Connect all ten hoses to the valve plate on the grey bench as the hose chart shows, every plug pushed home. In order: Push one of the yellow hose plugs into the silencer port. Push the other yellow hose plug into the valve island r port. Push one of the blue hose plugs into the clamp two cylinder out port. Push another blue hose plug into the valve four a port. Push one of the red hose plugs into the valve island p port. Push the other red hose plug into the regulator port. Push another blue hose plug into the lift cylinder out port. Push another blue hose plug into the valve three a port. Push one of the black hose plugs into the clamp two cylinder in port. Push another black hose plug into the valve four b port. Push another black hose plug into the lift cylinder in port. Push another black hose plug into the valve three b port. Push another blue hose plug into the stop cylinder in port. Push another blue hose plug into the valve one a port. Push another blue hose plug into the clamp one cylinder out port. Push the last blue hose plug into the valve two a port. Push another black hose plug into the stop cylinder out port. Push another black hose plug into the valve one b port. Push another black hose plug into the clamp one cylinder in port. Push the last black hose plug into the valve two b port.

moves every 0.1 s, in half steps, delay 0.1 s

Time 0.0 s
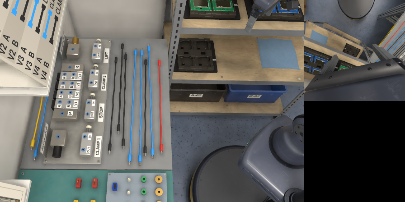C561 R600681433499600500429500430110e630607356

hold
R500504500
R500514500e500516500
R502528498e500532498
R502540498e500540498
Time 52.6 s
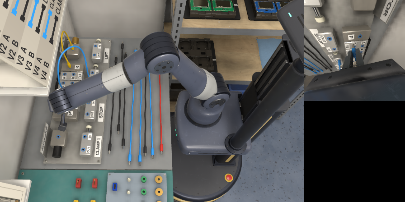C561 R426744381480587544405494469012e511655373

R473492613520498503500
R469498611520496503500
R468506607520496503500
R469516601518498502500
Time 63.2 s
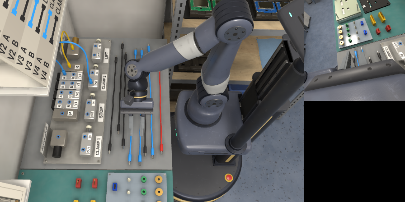C561 R495731342500568427400499499024e558635388

R498502502
hold
R500500500
hold
hold
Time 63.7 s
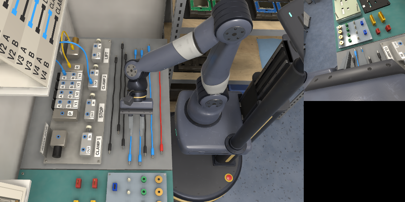C561 R495732342500568427400499499024e558636388

B496500500
B483500500
B468500501
B457500501
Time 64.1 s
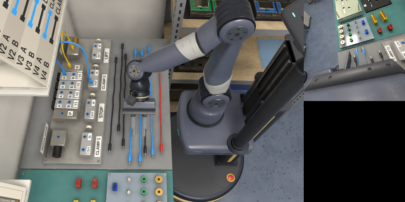C561 R499732342501568427400500499024e561636388

B454500500
B459500500
B472500500
hold
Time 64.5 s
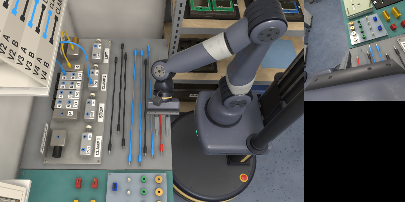C561 R519732342500568427400499499024e580636388

hold
hold
hold
hold
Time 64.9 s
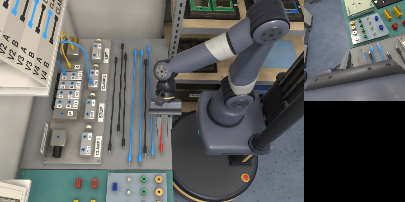C561 R519732342500568427400499499024e582636388

hold
hold
R500504500
R500516500e500516500
R500530502e502534500
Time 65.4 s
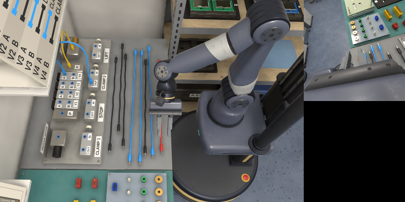C561 R519733342500568427400499499024e582636388

R502542502e500542500
R500550500e492542499
R500550500e492542499
R500540502e500540500
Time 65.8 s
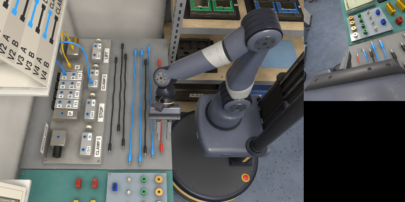C561 R519743342500568427400499499024e581644388

R502540502e502540500
R500538500e502540500
R500540500e500540500
R500538502e502540500
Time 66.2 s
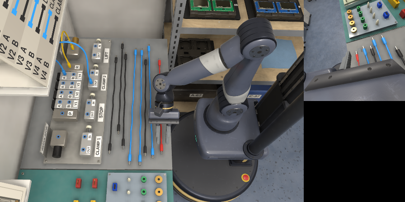C561 R519752342500568427400499499024e581653388

R502538502e502540500
R500530500e508538501
R500516500e512528502
hold
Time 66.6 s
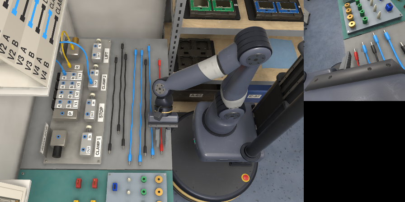C561 R519759342500568427400499499024e581662388

hold
hold
hold
R500502502
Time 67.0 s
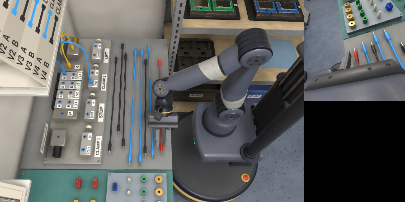C561 R519759342500568427400499499024e582663388

R502512502
R501524504
R501528504
R500524502
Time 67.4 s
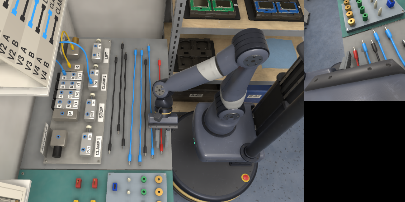C561 R519763343500568427400500499024e580663388

R500518502
R500510500
R500504500
hold
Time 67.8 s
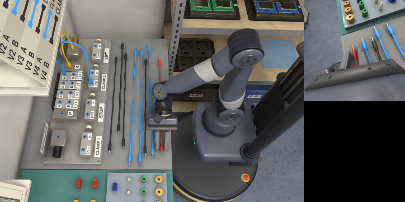C561 R519766343500568427400499499024e576664388

hold
R500500502500500498477
hold
hold
R502500500
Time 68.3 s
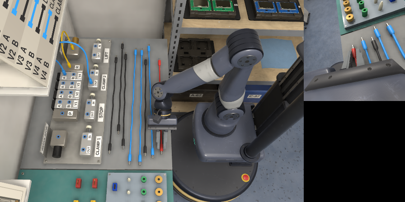C561 R519766343501568427400500499012e576664388

hold
hold
hold
R494484503506498501500
R483466508514494502500
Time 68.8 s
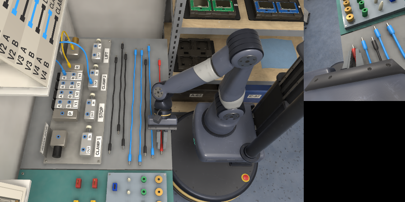C561 R519766343501569427400500499011e576664388

R462452513524490501500
R439446520532486502500
R420452524538486505500
R412462527540486505500
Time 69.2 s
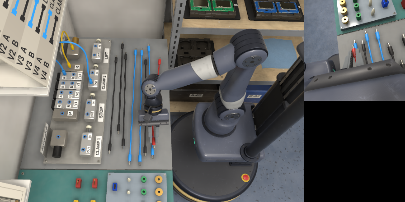C561 R506754347506584446401500489011e577664387

R408470528537486507500
R401474530537486507500
R399478531539484509500
R399480531541484511500
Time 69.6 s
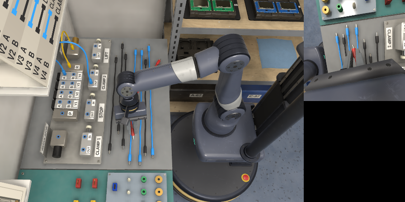C561 R488749353506595470402500479011e566666385

R399482531541486513500
R399484531541486513500
R399486531541486513500
R397486531540486515500
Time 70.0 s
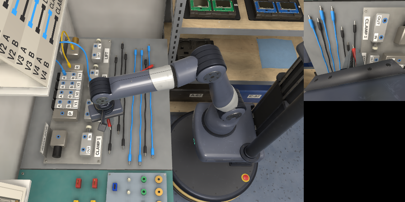C561 R465745359500600501405500468011e549673379

R397488531540486517500
R397490533540486519500
R401496532540486519500
R403502530542486520500
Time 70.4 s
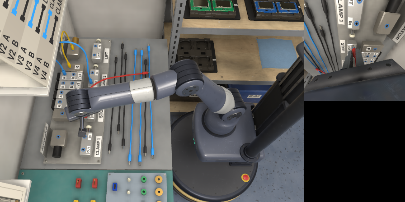C561 R443743366486594530409499459011e534684373

R407514530542486522500
R414522527538486521500
R435524520530488518500
R458522513523492513500
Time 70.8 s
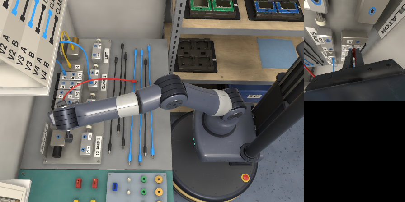C561 R423746372470579554413500451011e522697367

R481512508511496507500
hold
hold
hold
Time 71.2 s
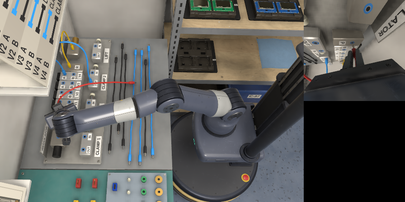C561 R419749373465573558414499449011e520700366

R502500502
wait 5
R504498502
hold
hold
hold
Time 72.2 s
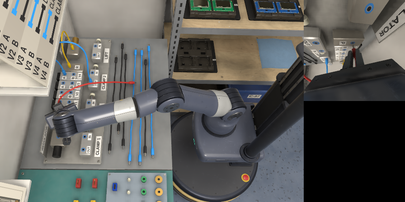C561 R419749374465573558414499449011e520700366

R502500500
R502502500502500500500
R502506500
R502510500
R502516500
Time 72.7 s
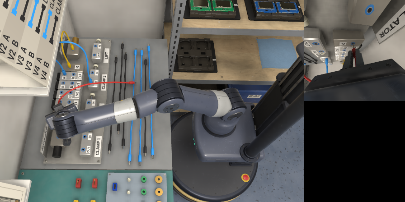C561 R419750374465573559414500449011e520700366

R502518502
R504514502
hold
hold
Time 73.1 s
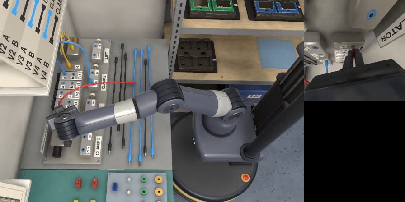C561 R419752373464572559414499449011e520700365

hold
R504514502
R504524502
R504530502
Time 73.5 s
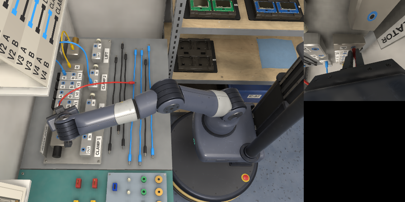C561 R419753373463572559414499449011e520700365

R504534502
R504528502
R504524502497500496500
R504516502
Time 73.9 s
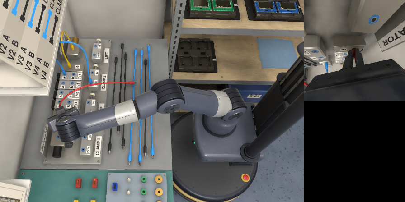C561 R419754373463571560414498449011e520700365

R504504502
R504498502
R504494502
hold
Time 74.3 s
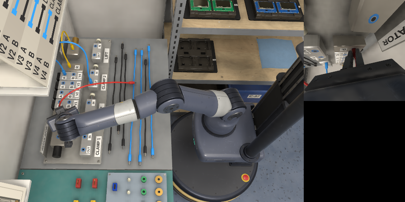C561 R419754373464572559414499448011e520700365

hold
R504494502500500500512
R504496502
hold
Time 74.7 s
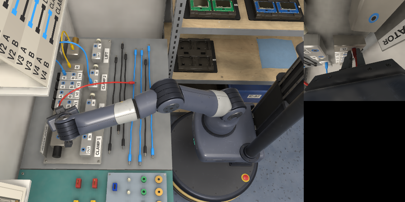C561 R419754374464573559414499448020e520700366

hold
hold
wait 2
R511486489493498495500
R529474480483494490500
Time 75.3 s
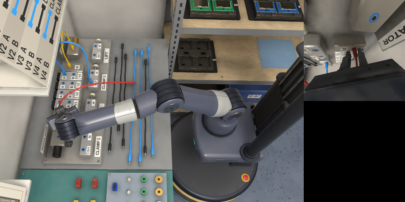C561 R420754373465573558414500448023e520700366

R559466477476492485500
R587468483472490480500
R603474497470484480500
R607488514474478481500
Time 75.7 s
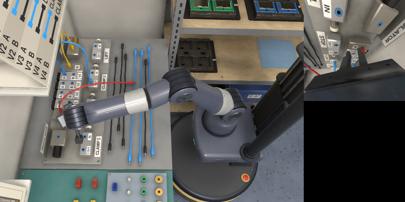C561 R434747368470586541419499442023e529689369

R605498528479468479500
R600504539481460479500
R593506548482456480500
R586508554484452480500
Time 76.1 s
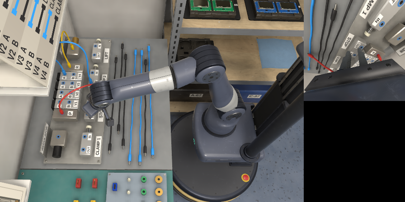C561 R456747375476595520436500423023e549673379

R575512556488452480500
R571514558490452481500
R565514561493450479500
R560514564497450479500
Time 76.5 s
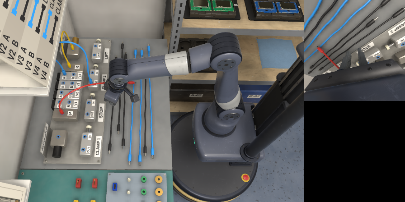C561 R472750387485599504469499405023e561668387

R554514566498450482500
R550514567500450482500
R544516566503450480500
R536516565503450480500
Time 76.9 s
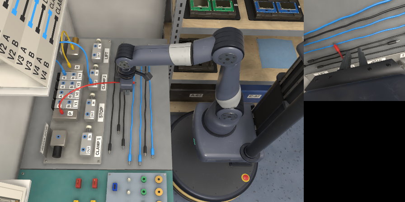C561 R484753402498600500507500400023e564667392

R530516564504450482500
R524518562506450485500
R518516549506460487500
R512510534505470491500
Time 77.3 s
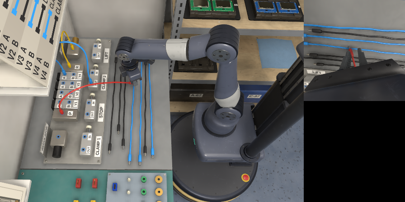C561 R490757415510599505543500410023e561668395

R506504519504484497500
hold
hold
hold
hold
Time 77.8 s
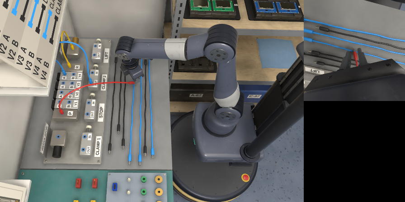C561 R491758419512599508551501414023e560668396

hold
hold
R500500500
hold
R500500498
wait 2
R492508501500498498500
